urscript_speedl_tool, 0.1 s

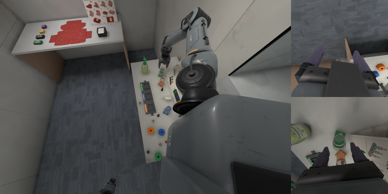R 178 779 685, 0 100 0, 100 0 7, 68. L -193 758 -264, 0 100 0, 18 0 98, 94. Base. Head -80 66. Camera 925, 0 91 41, 100 0 0

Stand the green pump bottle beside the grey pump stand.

speedl(in_tool([0.000, 0.002, 0.063, 0.00, 0.00, 0.00]), a=5) # right
rq_move(72) # right
speedl(in_tool([0.000, 0.000, 0.000, 0.00, 0.00, 0.00]), a=5) # left
rq_move(0) # left
set_base([0.000, 0.000, 0.00])
set_head([0.00, 0.00])
